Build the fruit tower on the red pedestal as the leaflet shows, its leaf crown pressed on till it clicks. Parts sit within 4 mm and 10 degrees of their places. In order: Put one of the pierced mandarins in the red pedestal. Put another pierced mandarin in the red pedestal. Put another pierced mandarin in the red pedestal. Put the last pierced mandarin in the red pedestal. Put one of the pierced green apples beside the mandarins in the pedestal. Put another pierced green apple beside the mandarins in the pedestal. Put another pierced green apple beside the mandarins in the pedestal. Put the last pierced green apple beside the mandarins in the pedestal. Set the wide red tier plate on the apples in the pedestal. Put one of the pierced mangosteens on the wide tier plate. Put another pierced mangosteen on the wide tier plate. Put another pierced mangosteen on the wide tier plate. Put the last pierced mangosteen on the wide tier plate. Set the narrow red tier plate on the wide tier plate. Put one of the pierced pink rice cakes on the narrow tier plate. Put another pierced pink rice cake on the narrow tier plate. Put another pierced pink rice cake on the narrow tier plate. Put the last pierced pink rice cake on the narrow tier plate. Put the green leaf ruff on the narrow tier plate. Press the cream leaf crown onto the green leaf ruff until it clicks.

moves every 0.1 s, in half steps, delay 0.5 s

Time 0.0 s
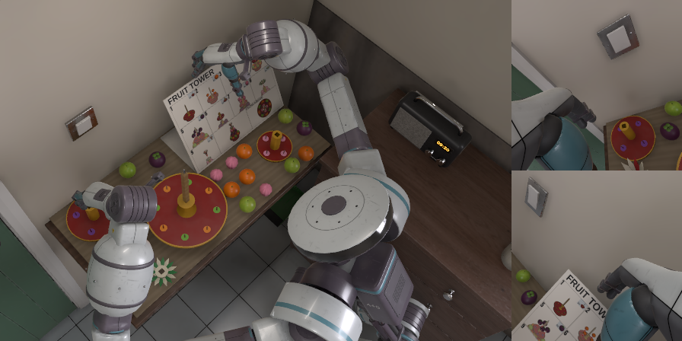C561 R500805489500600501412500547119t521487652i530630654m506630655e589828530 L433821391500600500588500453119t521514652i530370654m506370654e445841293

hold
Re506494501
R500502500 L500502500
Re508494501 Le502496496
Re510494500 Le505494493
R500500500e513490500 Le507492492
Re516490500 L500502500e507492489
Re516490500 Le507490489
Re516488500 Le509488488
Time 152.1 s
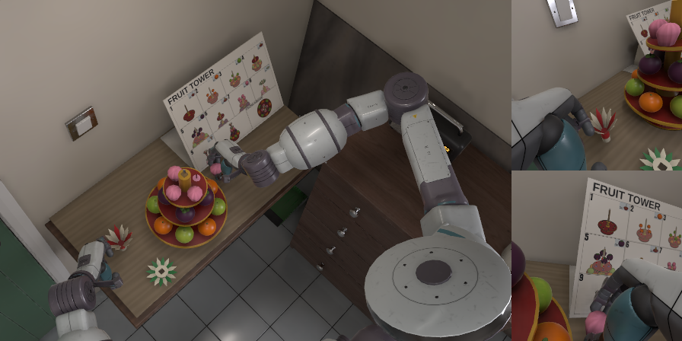C561 R500866454470595501466488593032t521531653i530583655m506583655e631779465 L438860368526596509534499406025t524473634i524410637m508446591e461817228

R473394443500486500500 L526524508495500511500
R474400439498488499500 L511512502
R473408436500486500500e476446486 L500502500
R474422439500486500500
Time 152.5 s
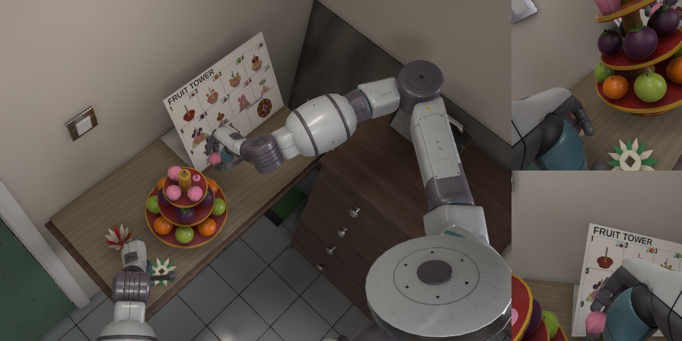C561 R498841448470595499459488590031t521531653i530583655m505582654e633766464 L458874372507600503537500407028t524476633i524408635m508446593e462824232

R479448449500488500500
R483472464498492499500
R492492483498496499500
hold
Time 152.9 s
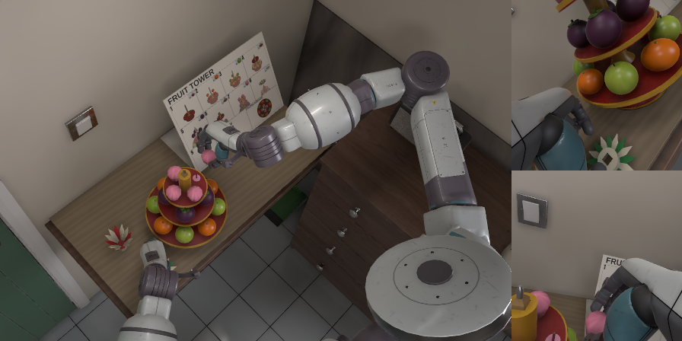C561 R493819435470595496450488586031t521531653i530583655m505582654e628754461 L462879373500600500537500407029t524476633i524408635m508446593e463827234

hold
hold
R491518496 L503516495
R483536493 L506534492
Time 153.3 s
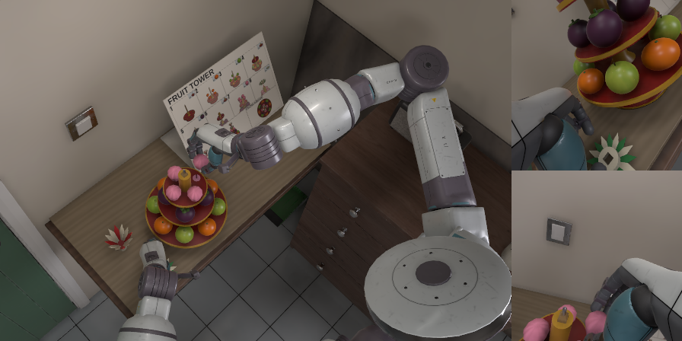C561 R489810425471596494444488582031t521531653i530583655m505582654e624750459 L462879373500600500537500407029t524476633i524408635m508446593e463827234

R484544494 L504542493
R491536499 L500534500
R498536499 L500526500
R503534499e494512501 L503516499
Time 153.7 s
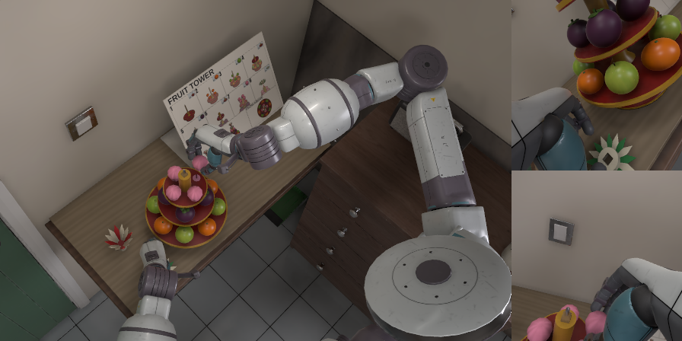C561 R489810425471595493443488582031t521531653i530583655m505582654e624750460 L462879373500600500537500407029t524476633i524408635m508446593e463828234

R503532499 L501506498
R500528500
R500522500
L499500502
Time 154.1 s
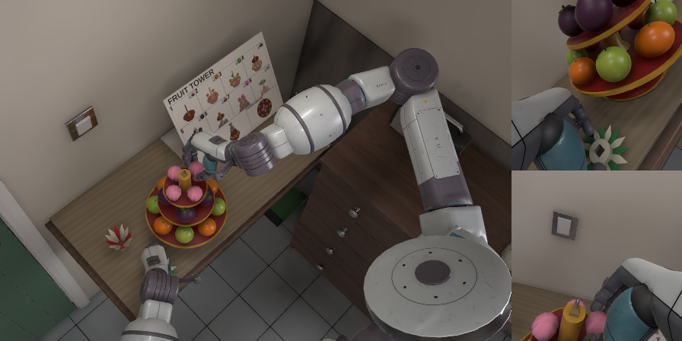C561 R486819424471596493443489582031t521531653i530583655m505582654e620755460 L463887372501600500537499407029t524476633i524408635m508446593e464830233

hold
hold
hold
hold
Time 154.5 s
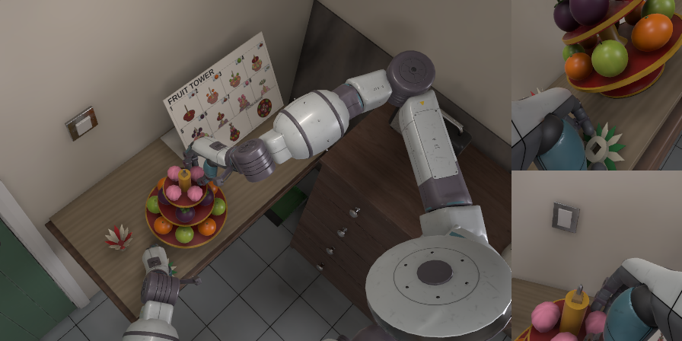C561 R486825424471595493443488582031t521531653i530583655m505582654e620757460 L463888372501600500537500407029t524476633i524408635m508446593e465830233

L499502502
hold
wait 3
L499504502
L499508502
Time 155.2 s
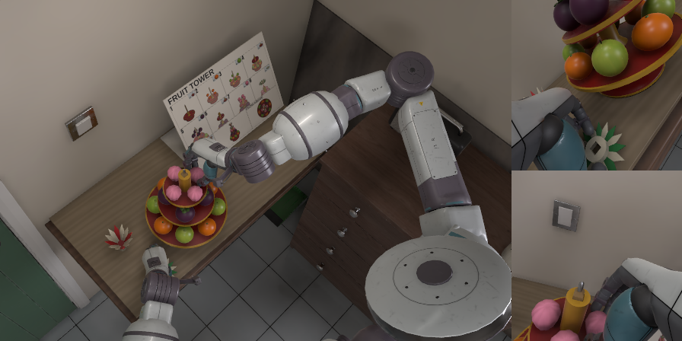C561 R486825424471595493443488582031t521531653i530583655m505582654e620757460 L463889372500600500537500407029t524476633i524408635m508446593e465831233

L500510500
R500500500 L500500500
Li500499501
hold
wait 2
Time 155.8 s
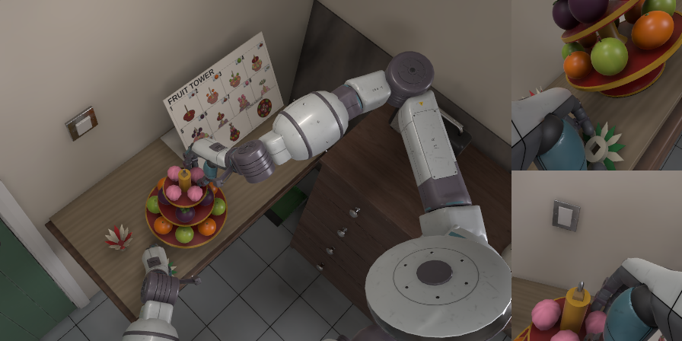C561 R486825424471595493443488582031t521531653i530583655m505582654e620757460 L463889373500600500537500407029t524476633i525408634m508446593e465831233

hold
Lt501499500i500501500
Lt500496500i500504500
L500502500t500496500i500505500
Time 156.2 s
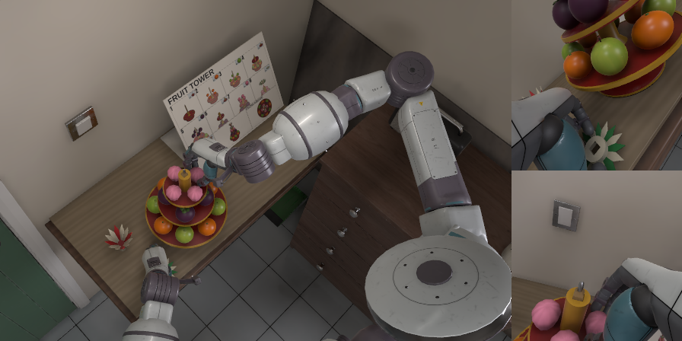C561 R486825424471595493443488582031t521531653i530583655m505582654e620757460 L463889373500600500537500407029t524476633i525408635m508446593e465831233

Lt500496500i501505500
Lt500496500i500505500
Li500505500
L500502500t500497500i501505500
Lt500501500i500501500
Lt500499499i500502499m500500497
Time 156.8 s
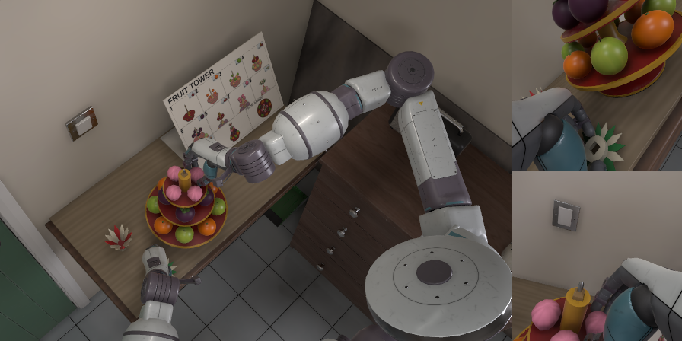C561 R486825424471595493443488582031t521531653i530583655m505582654e620757460 L463889373500600500537500407022t524472633i525413635m508446593e465831233

Lt500498499i500503498m500501496
Lm500500496
L498502499t500497499i500504499m500500496
Lm500500496
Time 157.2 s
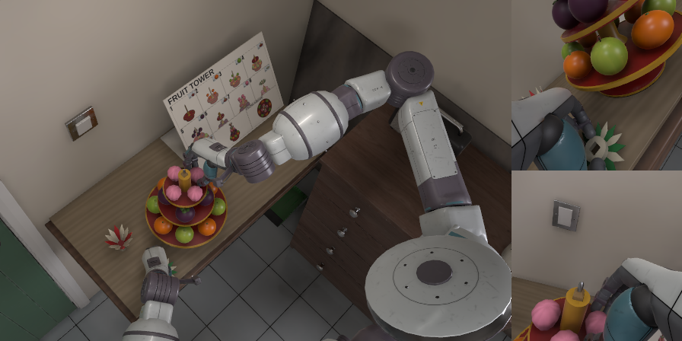C561 R486825424471595493443488582031t521531653i530583655m505582654e620757460 L463889373500600500537500407019t524470633i525416635m508446593e465831233

L500504500i501505499m500500496
Lm500500496
L500502500
Lm500500496
hold
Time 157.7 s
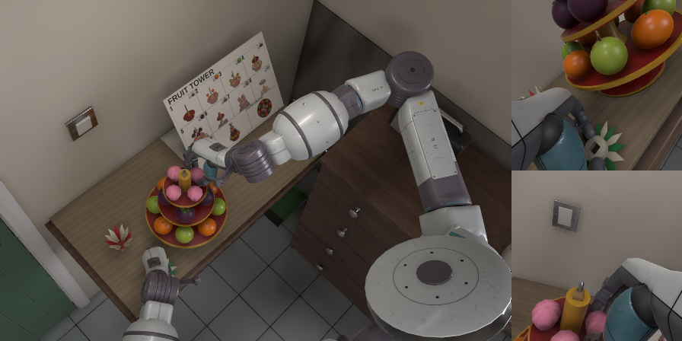C561 R486825424471595493443488582031t521531653i530583655m505582654e620757460 L463889373501600500537500407018t524469633i526416635m508446588e465831233

hold
Rt501511498i500492498m500497499 Lm500498498
Rt500502500i500499500m500499500
Rt500499500i500501500m500501500
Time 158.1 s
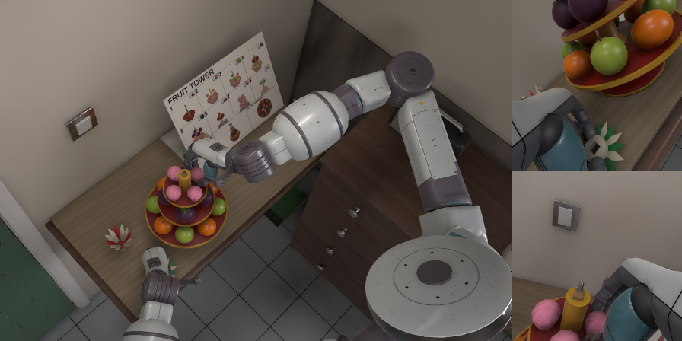C561 R486825424471595493443488582031t521531653i530583655m505582654e620757460 L463889372500600500537500407017t524468633i526416635m508446583e465831233

hold
Ri500501500m500501500
Rt500499500m500501500
Rt500496500i500504500m500504500
Rt500495500i500506500m500506500
Rt500497500i500504500
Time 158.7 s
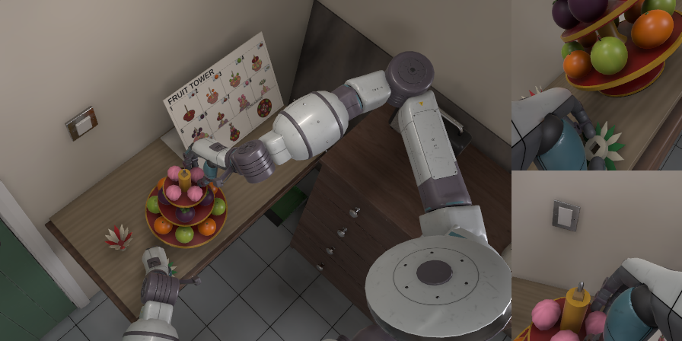C561 R486825424471595493443488582035t521529653i530585655m505584654e620757460 L463889372500600500537500407018t524468633i526416635m508444579e465831233

Rt501500500
R499492502t500501500i500499500m501500500 L500496500
R499472502t500501500 L500476500
R507458507 L500446500
R529462524496496502500 L502416501
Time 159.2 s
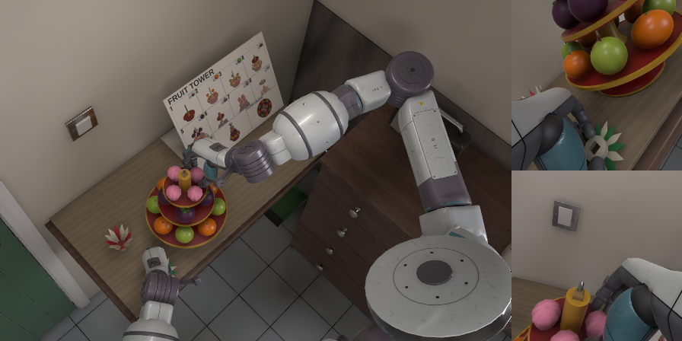C561 R486825424471595493443488582045t521525653i530590655m505590654e620757460 L463889372500600500537500407018t524468633i526416635m508444579e465831233

R554482548493492503500 L505396503
R577502576489490505500e624522516 L512382508
R593516591488490504500e644534512 L518374512
R598524595485490504500e649542504 L526374515
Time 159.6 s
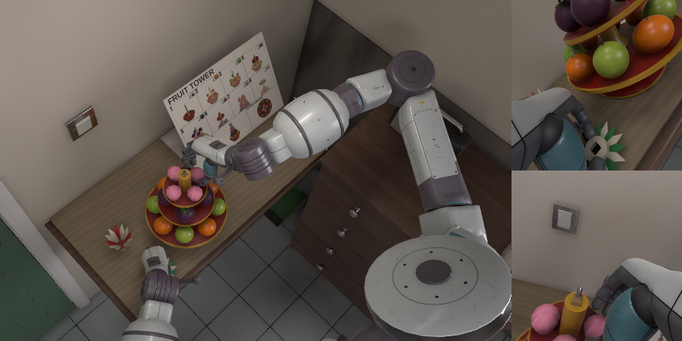C561 R486820425471595493443488582044t521526653i530590655m506590654e621755460 L463884373500600500537500407018t524468633i526416635m508444579e464829233

R595530592485490504500e639540494 L530376520
R588530588488490504500e624534487 L536380529
R579532577488490504500e602534484 L540386537
R558526561491490503500e572524486 L544388546
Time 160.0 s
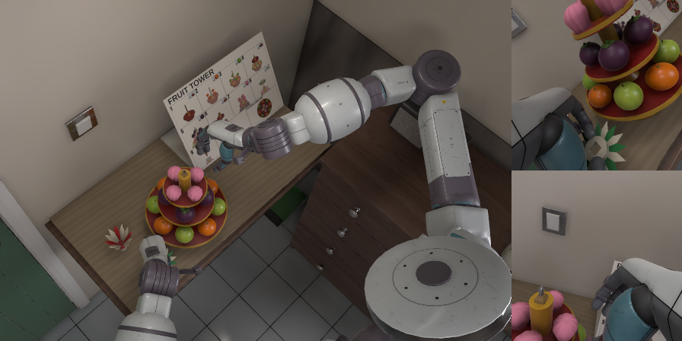C561 R501819438470594486438492578043t521526653i530590655m506590654e645759463 L465860373500600500537500407018t524468633i526416635m508444578e460822236

R537526539492494502500 L544394556
R514510519 L539398567e480466624
R502504504 L534406578e486462628
L525414589e494460631
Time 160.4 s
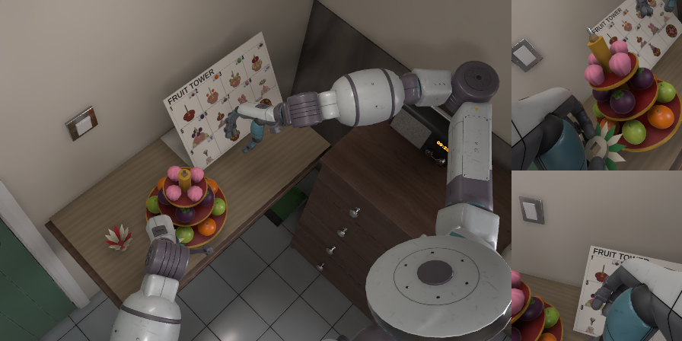C561 R520825456469592475433498574043t521526653i530590655m506590654e671767461 L472835379500600501537500407018t524468633i526416635m508444578e455817248

L515428597
L503448600
L493474589
L488504562
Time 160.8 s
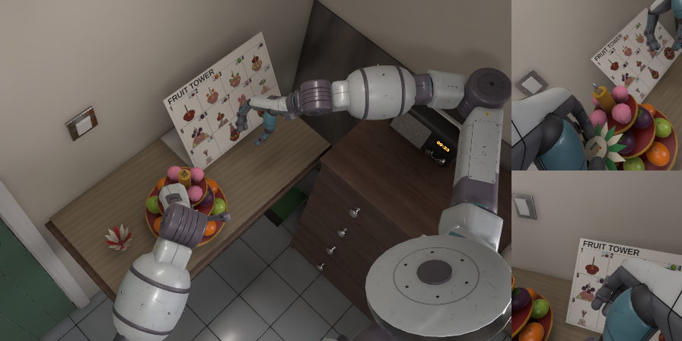C561 R524829461469590470430500572043t521526653i530590655m506590654e677769460 L479816390500600500537500407018t524468633i526416635m508444578e452813266

L488522533
R499498497 L492518509
hold
hold
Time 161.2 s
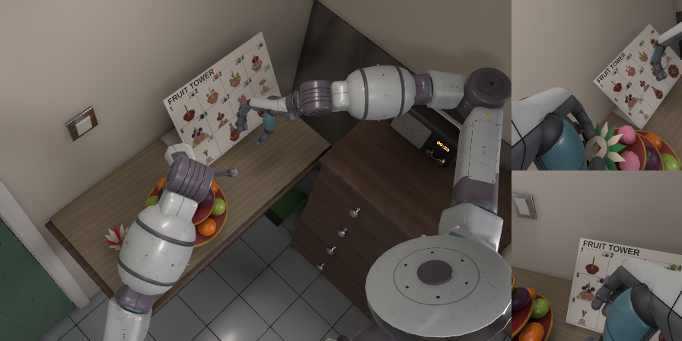C561 R524829461470591470431500572043t521526653i530590655m506590654e676769460 L481802413501600499537499407018t524468633i526416635m508444578e452805297

L502502501502500501500
hold
hold
L498500499499500497500
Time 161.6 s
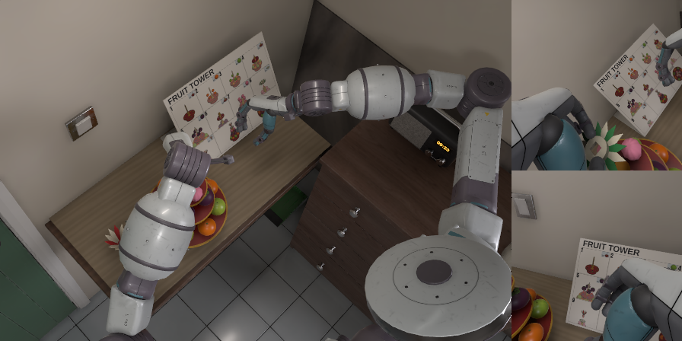C561 R524828461470591470431500572043t521526653i530590655m506590654e677769460 L479805417500600499537499407018t524468633i526416635m508444578e453806299

L497502501496500492500
L496506502495500489500
L495510504495502489500
L496512502496502492500
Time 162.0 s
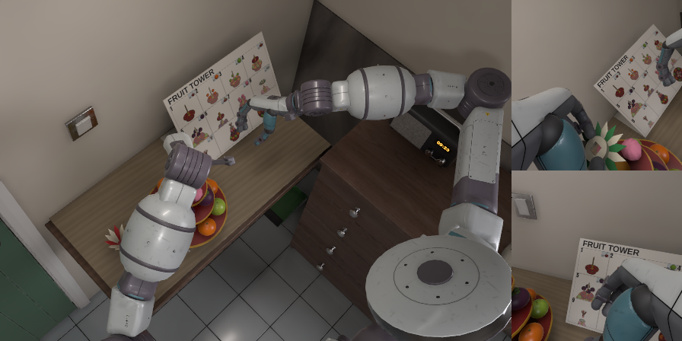C561 R525829461469590470431500572043t521526653i530590655m506590654e677769460 L480805417500600500537500407018t524468633i526416635m508444578e453806299

L497512501
L500512500
L501510498
L501510498
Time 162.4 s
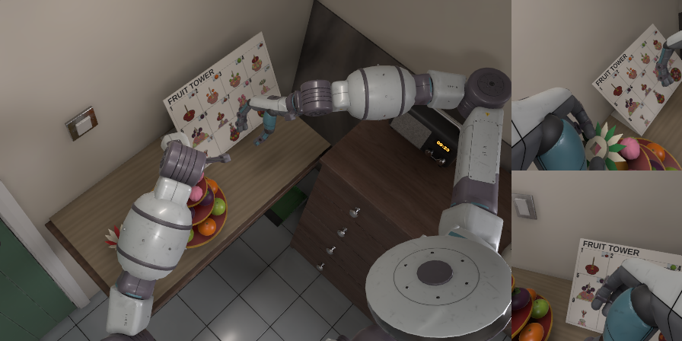C561 R524829461469591470431500572043t521526653i530590655m506590654e677769460 L479806417506600497537495407018t524468633i526416635m508444578e453807300

L500512500
L499512502
L499512502
L500512500
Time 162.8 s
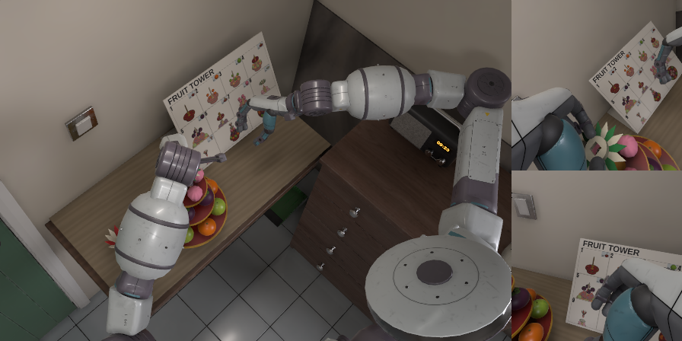C561 R524829461469591470431500572043t521526653i530590655m506590654e677769460 L479809417508600496536493407018t524468633i526416635m508444578e454808300

L500512500
L500510500
L500510500
L500512500
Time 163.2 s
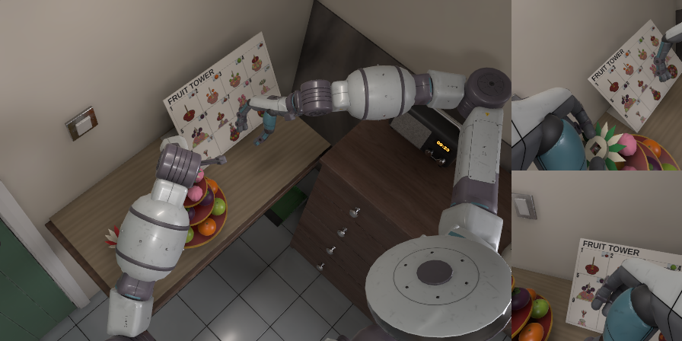C561 R524829461469591470431500572043t521526653i530590655m506590654e677769460 L479811417508600496536493407018t524468633i526416635m508444578e454810299

L500512500
L500510500
L500500500
hold
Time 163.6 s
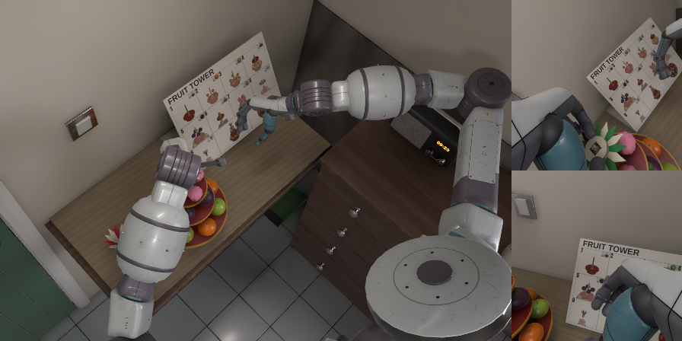C561 R524829461469591470431500572043t521526653i530590655m506590654e677769460 L479813417508600496536494407018t524468633i526416635m508444578e454811298

hold
hold
hold
hold
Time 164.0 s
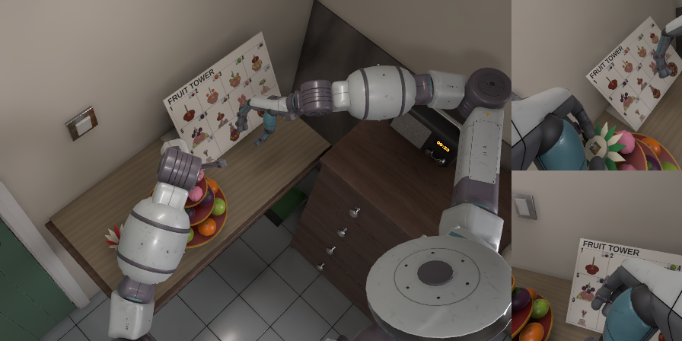C561 R525829461469591470431500572043t521526653i530590655m506590654e677769460 L479814417508600496536494407018t524468633i526416635m508444578e454812298

Lt500499500i500502500
Lt500499500i500501500
Lt500501500i500499500
hold
Lt500502500i500499500
Lt500502500i500499500
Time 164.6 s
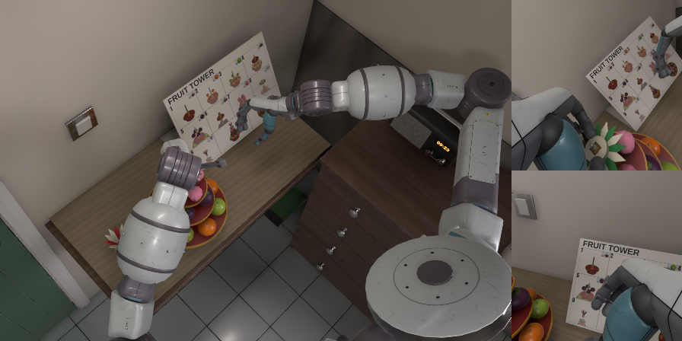C561 R524829461469591470431500572043t521526653i530590655m506590654e677769460 L479814417508600496536493407018t525468633i526416635m508444578e454812298

Lt500505500i499495500
Lt500506500i499491499m500501506
Lm500502509
Li499496500m500502509
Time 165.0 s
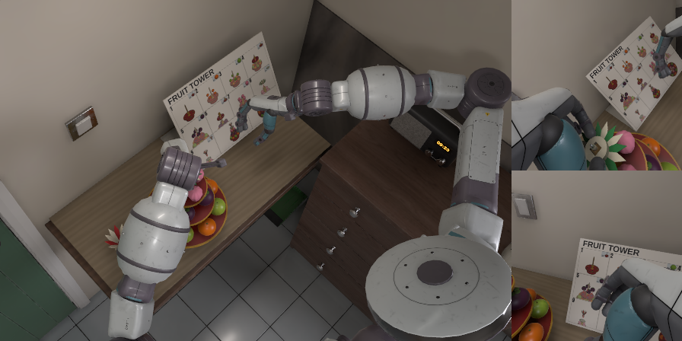C561 R524829461469591470431500572043t521526653i530590655m506590654e677769460 L479814417508600496536493407019t524469633i526415635m508444578e454811298

L498490499i500500501m500500507
L498470499m500500505
L484464494502500497500
L456482483504502491500m500500502
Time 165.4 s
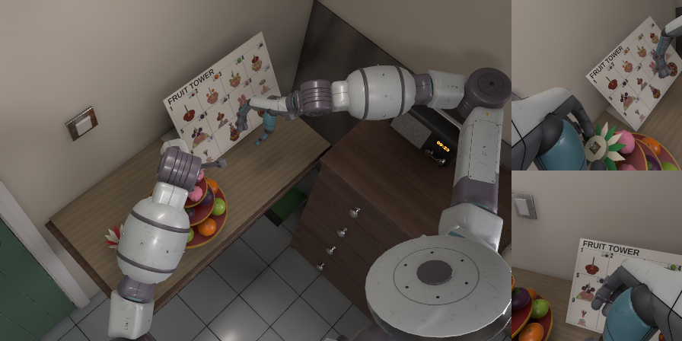C561 R524829461469591470431500572043t521526653i530590655m506590654e677769460 L479814417508600496536494407028t524475633i525408635m508445582e454812298

L445500478505502489500
L462504484
hold
hold
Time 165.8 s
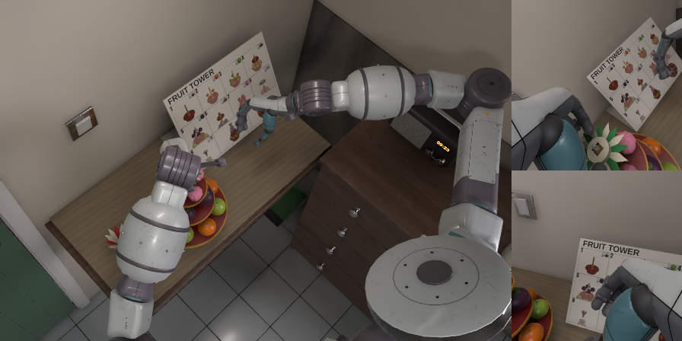C561 R524829461469591470431500572043t521526653i530590655m506590654e677769460 L479810417508600496536494407029t524476633i525407635m508446591e454809298

hold
hold
hold
Lt500502504i499497505m500500504
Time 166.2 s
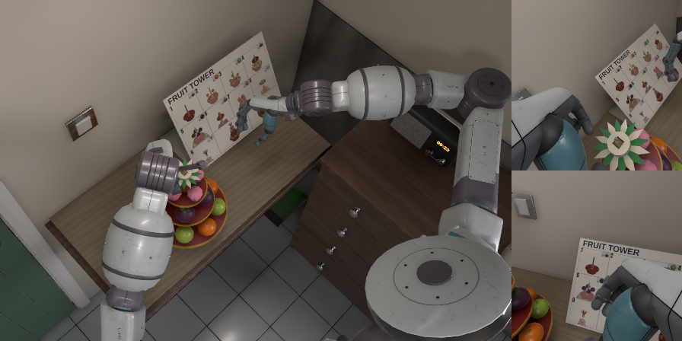C561 R524829461469591470431500572043t521526653i530590655m506590654e677769460 L471809414513599499535494407029t524476633i525407635m508446593e453811293

Lt500510514i500486515m499499522
Lt502524519i502473518m498475548
Lt500532513i504470510m498435553
Li505484503m499437534
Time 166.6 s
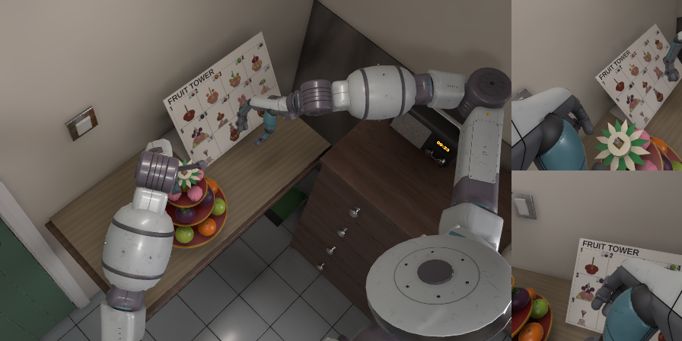C561 R525829461469590470431500572043t521526653i530590655m506590654e677769460 L471809414513599499535494407029t524476633i525407635m508446593e453811293

Lt496511499i504494499m500459509
Lt497505499i502498500m500479500
hold
Lt499497501i500499500m500501500
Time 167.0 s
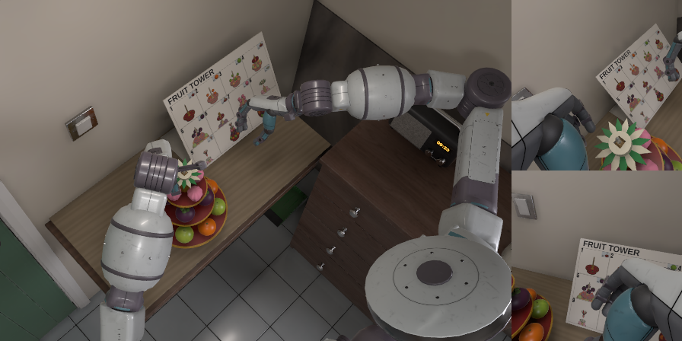C561 R524829461469591470431500572043t521526653i530590655m506590654e677769460 L471809414513599499535494407066t526495651i525383654m507433634e453811293

L484504494502502497500t500490501i500505501m500510500
L464512485504504491500t500487501i500509501m500512500
L436530474507506483500t500488500i500509500m500511500
L415546465510506478500t499489500i500506499m500510500
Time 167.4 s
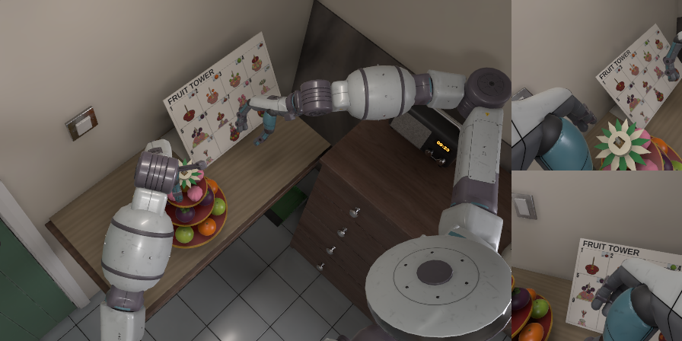C561 R524829461469591470431500572043t521526653i530590655m506590654e677769460 L471809414513599499535494407119t522513652i530372654m506373654e453811293

L404566460511508473500t499490500i500506499m500510500
L403578461512508472500t500489500i500508500m500511500e509544436
L406588464512508472500t500489500i500510500m500511500
L411592464512508472500t500490500i500510500m500511500
